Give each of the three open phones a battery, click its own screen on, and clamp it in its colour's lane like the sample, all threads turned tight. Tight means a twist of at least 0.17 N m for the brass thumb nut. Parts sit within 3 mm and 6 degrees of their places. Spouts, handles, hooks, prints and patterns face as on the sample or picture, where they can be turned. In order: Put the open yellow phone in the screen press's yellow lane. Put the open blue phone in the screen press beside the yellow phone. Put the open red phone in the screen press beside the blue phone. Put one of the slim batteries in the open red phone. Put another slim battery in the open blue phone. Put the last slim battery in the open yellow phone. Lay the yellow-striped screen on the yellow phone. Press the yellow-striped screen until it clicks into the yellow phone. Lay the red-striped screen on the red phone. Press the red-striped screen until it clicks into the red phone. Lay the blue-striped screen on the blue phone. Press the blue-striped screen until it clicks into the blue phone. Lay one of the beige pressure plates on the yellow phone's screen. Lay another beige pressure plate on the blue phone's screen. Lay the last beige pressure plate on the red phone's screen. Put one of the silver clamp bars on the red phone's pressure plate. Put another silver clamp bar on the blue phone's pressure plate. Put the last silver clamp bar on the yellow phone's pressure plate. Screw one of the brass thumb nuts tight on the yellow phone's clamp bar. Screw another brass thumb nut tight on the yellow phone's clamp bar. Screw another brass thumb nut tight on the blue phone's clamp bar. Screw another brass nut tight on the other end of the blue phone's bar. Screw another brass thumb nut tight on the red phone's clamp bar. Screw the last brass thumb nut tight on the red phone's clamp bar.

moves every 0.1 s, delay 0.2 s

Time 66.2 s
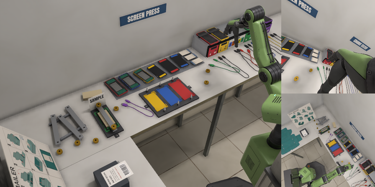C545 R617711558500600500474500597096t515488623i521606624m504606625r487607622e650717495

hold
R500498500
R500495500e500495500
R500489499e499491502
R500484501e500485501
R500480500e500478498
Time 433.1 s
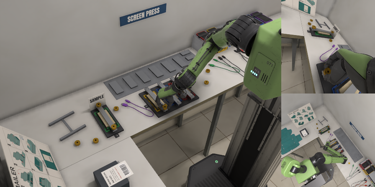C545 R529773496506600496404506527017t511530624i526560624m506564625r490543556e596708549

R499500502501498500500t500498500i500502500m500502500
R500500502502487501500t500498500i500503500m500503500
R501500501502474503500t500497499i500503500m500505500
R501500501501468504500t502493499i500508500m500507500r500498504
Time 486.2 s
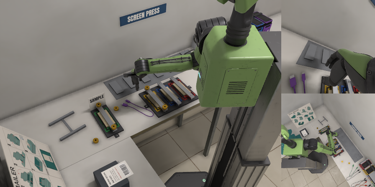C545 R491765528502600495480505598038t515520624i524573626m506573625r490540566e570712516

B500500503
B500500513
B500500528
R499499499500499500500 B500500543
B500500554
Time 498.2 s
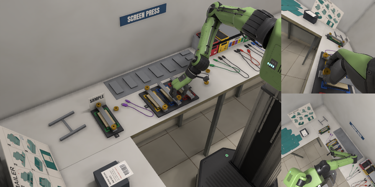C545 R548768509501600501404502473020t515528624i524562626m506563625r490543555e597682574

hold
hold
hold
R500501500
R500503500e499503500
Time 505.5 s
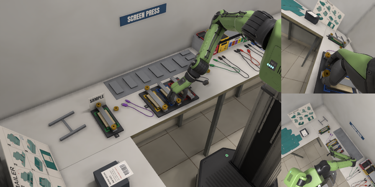C545 R547773506497600500404497471038t515519625i524572626m506572625r490541566e607694571

R478500514500499502500
R489502527499495498500t497504499
R507503524501494494500
R522502512503496493500t497498500
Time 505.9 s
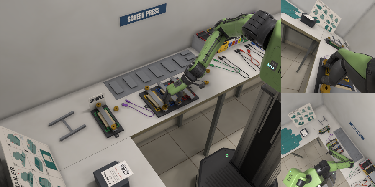C545 R538772504490600499404490472032t517524624i524571625m506571625r490541566e606699568

R525500495502497496500t500497501
R520498482500497500500t501496501
R507498476498499504500t504497501
R492498477498501506500t505501500
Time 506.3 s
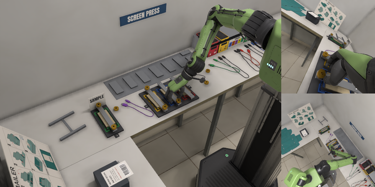C545 R545773510498600500406498466032t511524624i524571625m506571625r490541566e600687573

R478498487499502506500t504504500
R472499501500501505500t502506499
R481501518500497500500
R496502527500493495500t497503499
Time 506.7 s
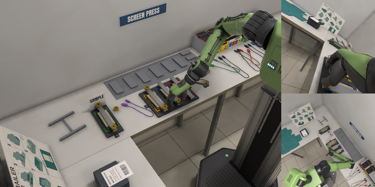C545 R543772501490600498406490466037t517519625i524571625m506571625r490541566e609700568

R513503520502494492500t497500500i500501500
R524502508504495493500t496496501
R525498498504492496500t499494501
R519495494504489498500t501495501
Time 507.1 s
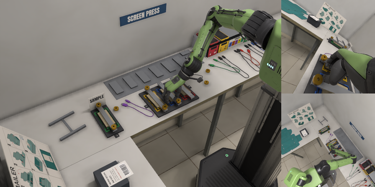C545 R540773510495600499409495460028t515528623i524571625m506571625r490541566e597685573

R509492494504489499500t502497501
R502490495505489499500t501499500
R500493497505486499500t501500500
R502497499505483498500
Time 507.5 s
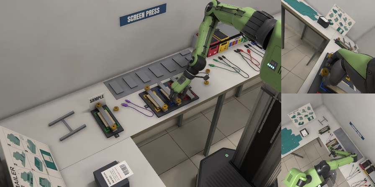C545 R548771508499600505415501447035t514522624i524571625m506571625r490541566e593678574

R502501500503484498500t500501500
R501504500499485498500
R500507500496488499500
R500508501494491501500
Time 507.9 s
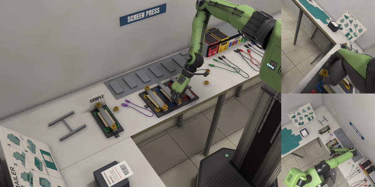C545 R549769508499599511430507429035t515522624i524571625m506571625r490541566e581668572

R500507501493493502500
R501506502493494502500
R501504501495496501500
R500501500
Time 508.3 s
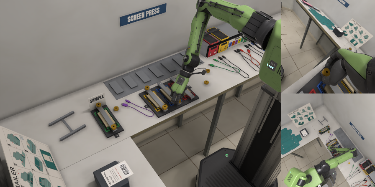C545 R549772508497600503441501419034t515522624i524571625m506571625r490541566e583670573

hold
Rt500504500i500496500m500496500
Rt500512500i500488500m500488500
Rt501509498i500496499m500496499r500500499
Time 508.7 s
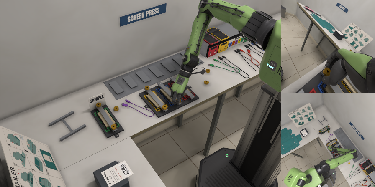C545 R549773508496600498444496417034t515522624i524571625m506571625r490541566e586672573

Rt500502500i500497500m500498500r500499500
Rt500507498i499496499m500495498
Rt502520494i498488497m500488496r500500498
Rt503533487i497482494m499482493r500500497
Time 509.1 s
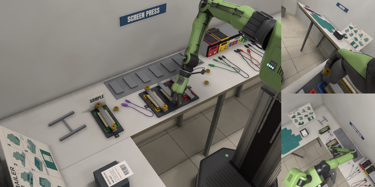C545 R549773508496600498444496417021t515528624i524564625m506565625r490540566e586672573

Rt504536484i497482493m499482492
Rr500500497
Rr500500497
R500499500500502500500
R500499499500508498500r500500497
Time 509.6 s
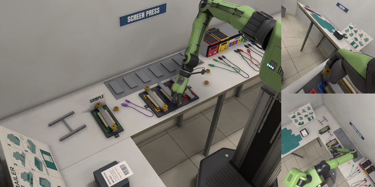C545 R549774508496600498444496417018t515530624i523562625m505563625r490540562e586672573

R500500499501514497500
R500500499501517498500
R501499499500518499500t503534485r500501498
R501499498500519500500
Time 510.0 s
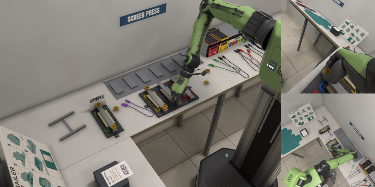C545 R549774508499600499433499426018t515530624i523562625m505563625r490540559e587673574

R501499498500519500500
R501499498500518500500r500501499
R501499498500518500500
R501499499500518500500
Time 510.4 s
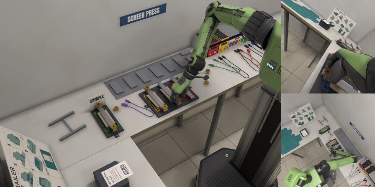C545 R549773508499600499414499448018t514530624i523562625m505564625r490541557e596681574

R500499499500518499500r500501499
R500499499500518499500
R500499499501518499500
R500499499501518499500
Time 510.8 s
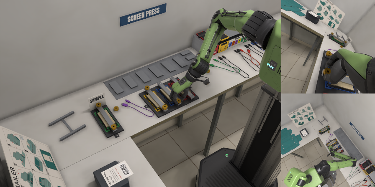C545 R549773508500600499403500474018t513530624i523562625m505563625r490542556e605691573

R500499499500518498500
R499499499499518498500
R499499500499518498500
R500499500499518498500
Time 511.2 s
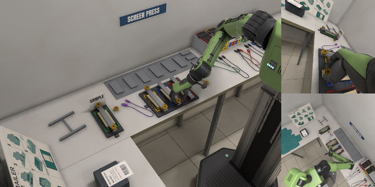C545 R549774508502600499400502501018t513530624i523562625m505563625r490543556e613702567

R500499500499517498500
R500499500499510499500
Rt507535484
hold
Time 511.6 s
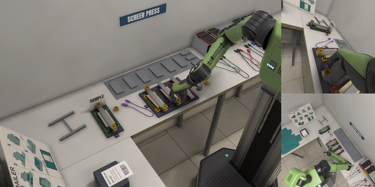C545 R548773508505600496404505527018t513530624i523561625m505563625r490543556e615709562

hold
Rt503519494i499491497m501492497
R501499500t499500500i500499500m500500501
Rt499499500i500502500m500502500
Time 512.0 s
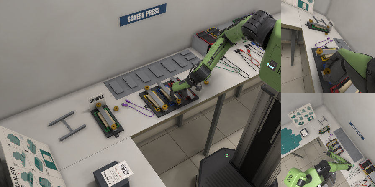C545 R548773508505600496404505527018t514529624i523561625m505563625r490543556e615710561

R502500500501498500500t499498500i499503500m499503500
R502500500502486501500t500498499i499504499m500504499
R502500501502474503500t500493499i500508500m500507500r500499502
R502501501501468504500t501495500i500508500m501506500r500499505
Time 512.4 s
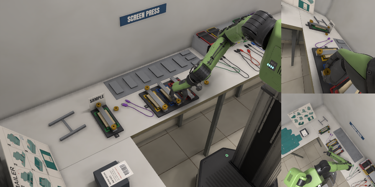C545 R548773508504600497403505524024t513527625i523564625m504566625r490543556e615710562

R501501500500467503500i501505500m501503500r500499505
R500500500500467502500t502500500i500501500r500499505
R500499500500467500500t501501500m501500500r500499505
R500500500500467500500t501501500r500499505
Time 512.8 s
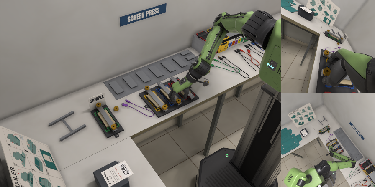C545 R549773508500600500402500482036t514521624i523572625m505571625r490542560e608695571

R500500499499467500500
R500500499499468501500
R501500500499470502500t500504500i501498500m500496500
R501500500499482502500t500512500i501490500m500488500
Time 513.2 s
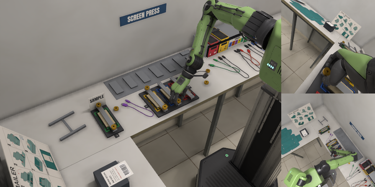C545 R549773508499600500427499432034t515522624i523571625m506571625r490540566e592677574

hold
R501499499500499500500t500504500i500491500m500495500
Rt501506498i499499499m500497498
Rt503520493i498493497m500490495r500500498
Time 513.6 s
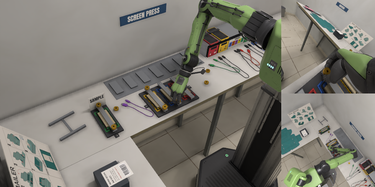C545 R549773508497600498444497417021t514528625i525564625m506564626r490540566e585672573

Rt504533487i497487495m499484493r500500497
Rt505536484i497484494m499482492
Ri497483494r500500497
Rm499482491r500500497
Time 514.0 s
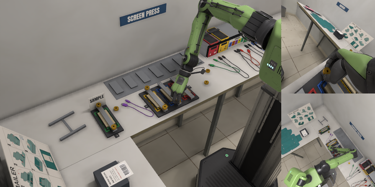C545 R549773508497600499444497417018t514530624i524564625m506563625r490541564e585671573

hold
Rr500500497
R500500499500502499500
R500500498500512498500
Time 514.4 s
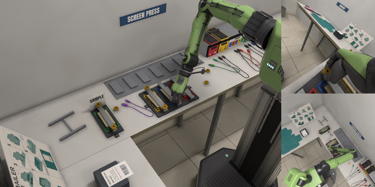C545 R549773508497600499444497417018t514531624i523564625m504563625r490541560e585671573

R500499498501522498500i498482494r500501498
R501499498500527499500
R501499497500526500500
R501499498500516500500m501483492r500501499
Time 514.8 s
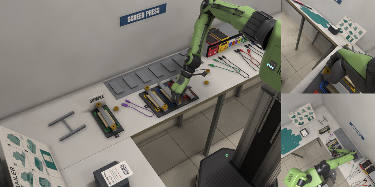C545 R549773508499600500427499431018t513531624i523564625m504562625r490541558e588674574

hold
hold
R501499498500501500500t507527490i499488496m501486494r500501499
Rt502510498i500496499m501495499r499500500
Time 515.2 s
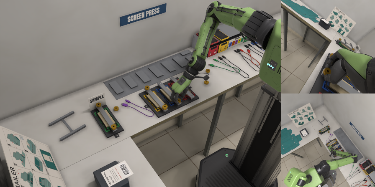C545 R549773508499600499416499446017t511531624i523563625m504563625r490542557e596681574

R500500498t500499500i500501500m500501500r500499500
Rt500498500i499503500m499502500r500499501
Rt501498499i499504500m499503499
Rt501497499i500505500m499504499
